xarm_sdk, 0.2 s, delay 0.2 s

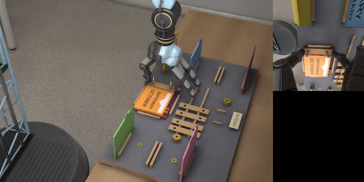R 644 93 56, 0 -2 -100, 99 -12 0, 90, tips 0 -58 176, 30 120 161, 0 55 178, -30 121 160. Camera 867 -978 1002, -21 71 -67, 96 28 -1
arm.set_servo_cartesian([644.0, 92.7, 56.0, 179.9, 1.4, 83.1])
arm.set_gripper_position(500)
arm.move_thumb(0.0, -57.6, 175.6)
arm.move_index(30.3, 120.0, 160.9)
arm.move_middle(0.0, 55.2, 177.8)
arm.move_ring(-30.3, 121.3, 160.0)

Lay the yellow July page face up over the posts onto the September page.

arm.set_servo_cartesian([642.9, 97.6, 96.8, 178.4, 2.3, 85.4])
arm.set_gripper_position(509)
arm.move_thumb(0.0, -59.3, 175.6)
arm.move_index(30.3, 124.7, 156.7)
arm.move_middle(0.0, 57.0, 177.8)
arm.move_ring(-30.3, 124.4, 157.1)
